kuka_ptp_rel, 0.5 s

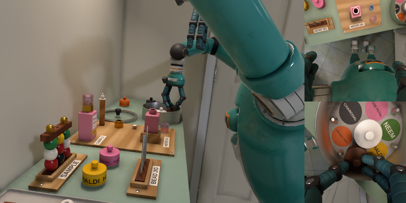R joints 131 78 -94 125 107 -79 91, 418 -185 925, 0 0 -100, 94 -34 0, 22, tips 0 -20 145, 12 19 146, -12 19 146. L joints 157 67 -69 112 -38 106 1, 286 106 1182, 0 0 -100, 0 -100 0, 126, tips 0 75 145, 12 -74 147, -12 -74 147. Torso joints 385. Base. Camera 181 747 1154, 33 -92 -22, -93 -35 8

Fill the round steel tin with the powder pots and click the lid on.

R: PTP_REL {A1 -1.78, A2 3.10, A3 0.82, A4 -14.30, A5 1.33, A6 -5.16, A7 -22.10}
L: PTP_REL {A1 -0.11, A2 0.03, A3 -0.03, A4 0.08, A5 -0.04, A6 -0.07, A7 -0.03}
